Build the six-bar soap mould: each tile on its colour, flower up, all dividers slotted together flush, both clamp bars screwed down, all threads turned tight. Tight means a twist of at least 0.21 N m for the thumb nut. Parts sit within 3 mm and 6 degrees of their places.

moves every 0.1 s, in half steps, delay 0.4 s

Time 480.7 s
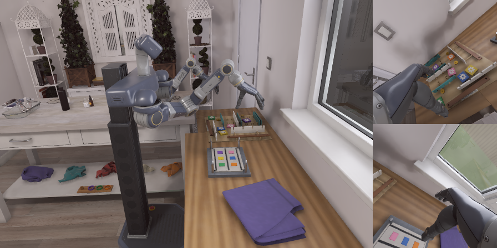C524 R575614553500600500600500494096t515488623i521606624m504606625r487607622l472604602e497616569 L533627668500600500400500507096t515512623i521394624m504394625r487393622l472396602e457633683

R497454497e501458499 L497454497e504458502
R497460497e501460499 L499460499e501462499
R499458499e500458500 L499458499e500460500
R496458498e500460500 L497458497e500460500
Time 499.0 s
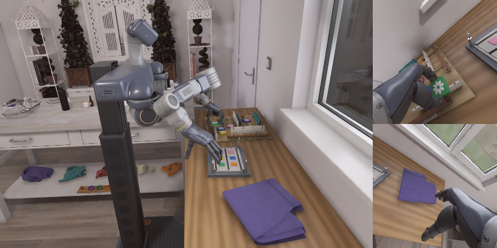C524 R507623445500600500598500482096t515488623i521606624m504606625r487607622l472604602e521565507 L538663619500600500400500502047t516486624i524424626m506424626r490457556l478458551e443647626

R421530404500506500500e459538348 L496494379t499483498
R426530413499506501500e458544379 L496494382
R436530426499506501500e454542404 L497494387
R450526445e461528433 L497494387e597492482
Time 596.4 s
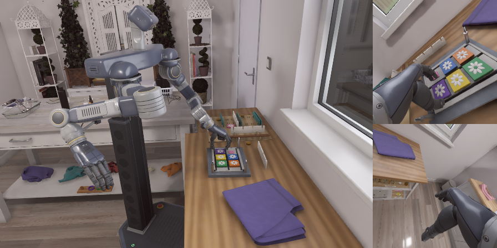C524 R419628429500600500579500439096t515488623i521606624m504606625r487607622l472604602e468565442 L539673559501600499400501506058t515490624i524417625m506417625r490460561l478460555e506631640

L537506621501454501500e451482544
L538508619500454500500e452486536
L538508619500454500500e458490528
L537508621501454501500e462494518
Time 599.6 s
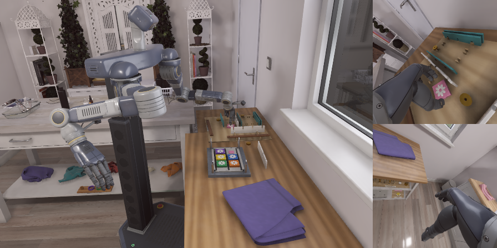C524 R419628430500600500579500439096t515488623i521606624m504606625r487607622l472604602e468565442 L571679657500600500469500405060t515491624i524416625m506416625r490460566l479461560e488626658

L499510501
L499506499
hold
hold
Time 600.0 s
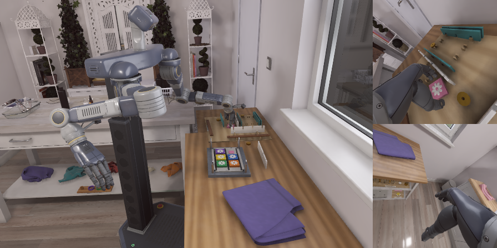C524 R419628430500600500579500439096t515488623i521606624m504606625r487607622l472604602e468565442 L571684657499600500469500405062t515492624i524415625m506415625r490460566l479461560e488627657

hold
hold
hold
hold
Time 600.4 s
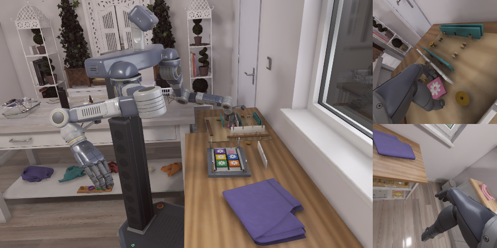C524 R419628430500600500579500439096t515488623i521606624m504606625r487607622l472604602e468565442 L571686656500600500469500405062t515492624i524415625m506415625r490460566l479461560e488627656

hold
Lt500494500i499505500m500505500
hold
Li500505500m500505500
Lt500495500i500505500m500505500
Lt500496500i500505500m500505500
Lt500501500i500505500m500505500
Lt500497500i500501500m500501500
Lt501489499i500503500m500502499r500499498l500500498
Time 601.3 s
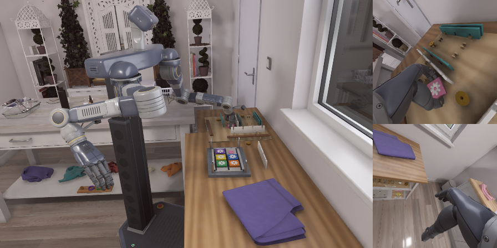C524 R419628430500600500579500439096t515488623i521606624m504606625r487607622l472604602e468565442 L571686656500600500469500405053t515487624i523420625m506419625r490460566l479461560e488627656

Lt501482498i499505500m500504499r500500497
Li499506499m500506498r500500497l501500497
Lt501483497i499509498m500509498r500500497
Lr500500497l501499497
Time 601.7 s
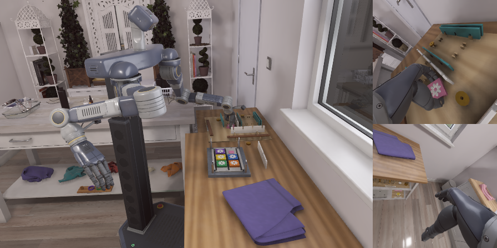C524 R419628430500600500579500439096t515488623i521606624m504606625r487607622l472604602e468565442 L571686656500600500469500405050t515487624i524423625m506423625r490460566l479461560e488627656

Lr500500497
Lr500500497l500500498
Lr500499497l500500498
L499496501
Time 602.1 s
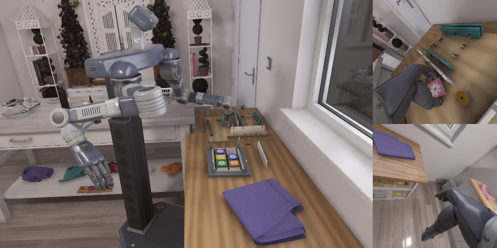C524 R419628430500600500579500439096t515488623i521606624m504606625r487607622l472604602e468565442 L571686656500600500469500405047t515485624i523423625m507422625r490460562l479461556e488627656

L499490501r500499498l500499498
L499480501e502490509
L499466501e502486511
L496446496500502500500r499499499l500499499e502486514
L495424486500504500500e506482516
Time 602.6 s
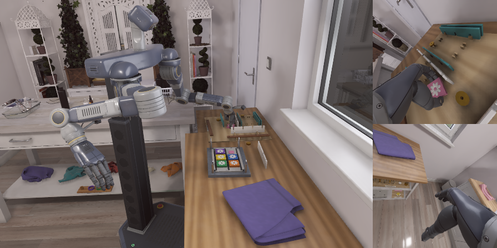C524 R419628430500600500579500439096t515488623i521606624m504606625r487607622l472604602e468565442 L571685656499600500469500405047t515485624i524423625m507423625r490459558l479460553e488627656

L492424459497514500500e506484513
L487446420496530501500r500499499e503492506
L482470397497540503500e504500499
L481482387499544501500e512504495
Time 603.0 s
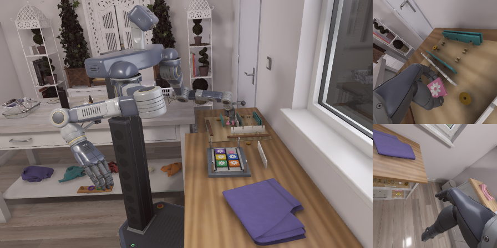C524 R419628430500600500579500439096t515488623i521606624m504606625r487607622l472604602e468565442 L571676656500600500468500405047t515485624i524423625m507423625r490458557l478459552e488625658

L481488384497544503500e519504491
L483488386497542503500e527502489
L483488386497542503500e535502485
L481490387497544503500e540502482
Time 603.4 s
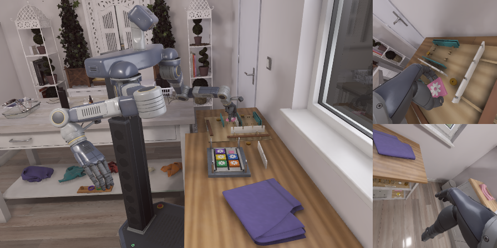C524 R419628430500600500579500439096t515488623i521606624m504606625r487607622l472604602e468566442 L567665634499600499443498418047t515485624i524423625m507423625r490458556l478458551e490623660

L481490387497544503500e546502477
L481488387497544503500e552502469
L483488386497542503500e557500462
L483488386497542503500e560498456
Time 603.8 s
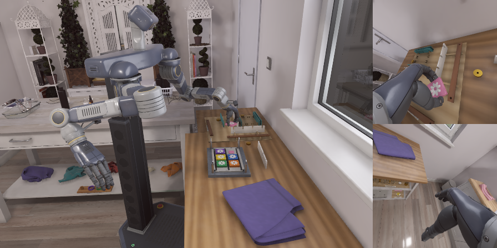C524 R419628430500600500579500439096t515488623i521606624m504606625r487607622l472604602e468565442 L564663611496600498422496437047t515485624i524423625m507423625r490457556l478458551e495624657

L481492387498544504500e559496452
L481502387498544504500e556498446
L485520400497538503500e542500451
L487544423499532501500
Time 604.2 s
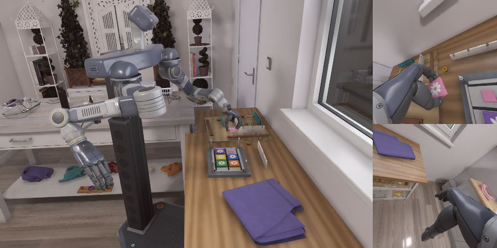C524 R419628430500600500579500439096t515488623i521606624m504606625r487607622l472604602e468565442 L560661586494600499406493466047t515485624i524423625m507423625r490457556l478458551e507624650

L491554451499522501500
L494552478
L499538496
L500520503
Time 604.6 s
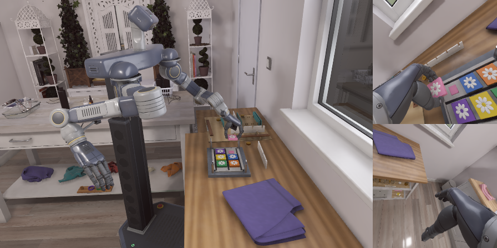C524 R419628429500600500579500439096t515488623i521606624m504606625r487607622l472604602e468565442 L556665561490600501400490500047t515485624i524423625m507423625r490457556l478458551e520624637

L500508503
hold
hold
hold
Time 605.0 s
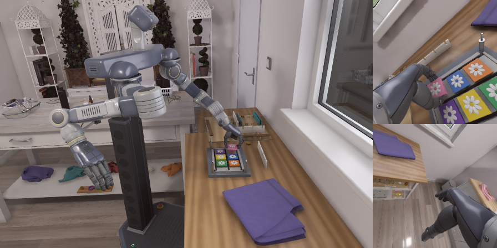C524 R419628430500600500579500439096t515488623i521606624m504606625r487607622l472604602e468565442 L556673557490599501401490504047t515485624i524423625m507423625r490457556l478458551e518626635

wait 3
L497504503
L496508504501502499500
L496512504
L496512504500500497500
L497508503
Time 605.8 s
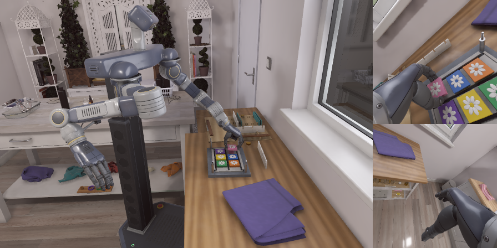C524 R419628430500600500579500439096t515488623i521606624m504606625r487607622l472604602e468565442 L556674557490599501401490504047t515485624i524423625m507423625r490457556l478458551e518626636

L499504501
L500504503e504494502
L500506503
L500506503
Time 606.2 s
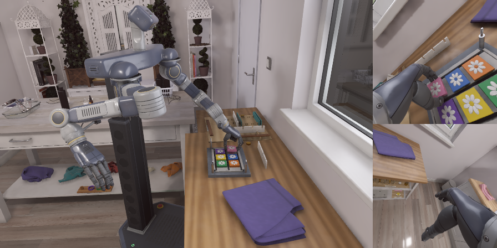C524 R419628430500600500579500439096t515488623i521606624m504606625r487607622l472604602e468565442 L555677558491600502400491504047t515485624i524423625m507423625r490457556l478458551e517627636

L497508503
L497508503
L499508501
hold
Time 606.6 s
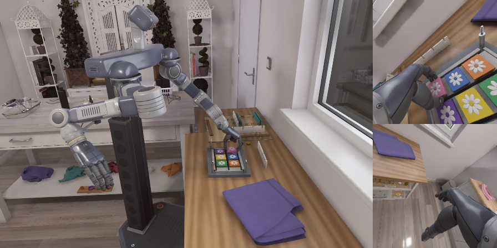C524 R419628430500600500579500439096t515488623i521606624m504606625r487607622l472604602e468565442 L555678558492600502400492504047t515485624i524423625m507423625r490457556l478458551e517626636

L499502501
hold
hold
hold
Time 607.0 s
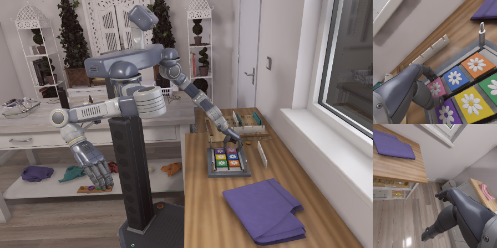C524 R419628430500600500579500439096t515488623i521606624m504606625r487607622l472604602e468565442 L555680558492600502400491504047t515485624i524423625m507423625r490457556l478458551e516627636

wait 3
Lt501491499i500504500m499504499
L500496503t500499500i500501500m500501500
Lt500502500i500498500m500498500
L499496501t500503500i500497500m500497500
L499494501t500503500i500496500m500496500
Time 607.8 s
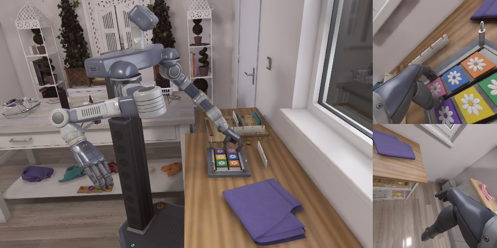C524 R419628430500600500579500439096t515488623i521606624m504606625r487607622l472604602e468565442 L555680558492600502400491504047t515485624i524423625m507423625r490457556l478458551e516627636

L499490501t500504500i500497500m500497500
L499482501
L499474501i500499500r500502503l500501503
L499470501i500499500m500499500r500502506
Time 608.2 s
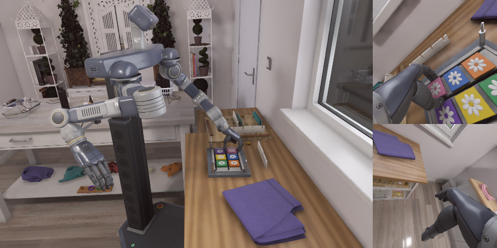C524 R419628430500600500579500439096t515488623i521606624m504606625r487607622l472604602e468565442 L555680558492600502400492504052t515487624i524420625m507420625r490457556l478458551e516627636

L499472501t500499500r500502506l501502506
L500480503t500499500r500500503
L500488503r500500502l500500503
Lr500500502l500500502
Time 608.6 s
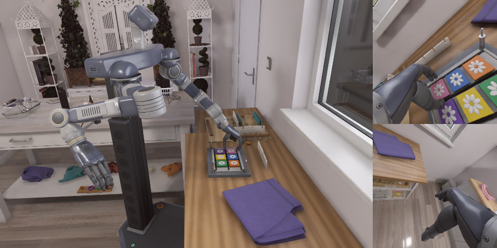C524 R419628430500600500579500439096t515488623i521606624m504606625r487607622l472604602e468565442 L555675558492600502400492504058t515490624i524418625m507418625r490459558l478459553e517627636

Ll500500502
L499500501r500500502
Lr500500502
Lr500500502
